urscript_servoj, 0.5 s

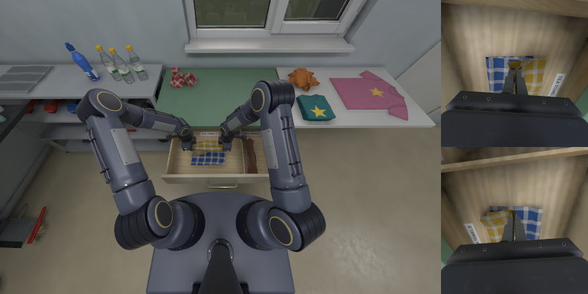R joints -22 67 -8 93 -23 25 -51, 474 -29 702, 4 5 -100, -100 0 -4, 3. L joints 17 59 18 100 -65 35 -40, 475 176 702, 4 -5 -100, 100 0 4, 4. Torso joints 485. Base. Head 0 60. Camera 40 1 1481, 50 0 -87, 0 -100 0
servoj([-0.3805, 1.1694, -0.1426, 1.6233, -0.4001, 0.4384, -0.8848]) # right
rq_move(247) # right
servoj([0.2927, 1.0381, 0.3096, 1.7412, -1.1355, 0.6195, -0.6992]) # left
rq_move(246) # left
set_torso([0.485])
set_base([0.000, 0.000, 0.0000])
set_head([0.0003, 1.0504])

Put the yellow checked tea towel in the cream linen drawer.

servoj([-0.4631, 1.2222, -0.2256, 1.7417, -0.4134, 0.2423, -0.7985]) # right
rq_move(251) # right
servoj([0.2435, 1.0587, 0.1832, 1.8605, -1.3694, 0.4475, -0.4354]) # left
rq_move(251) # left
set_base([0.000, 0.000, -0.0001])
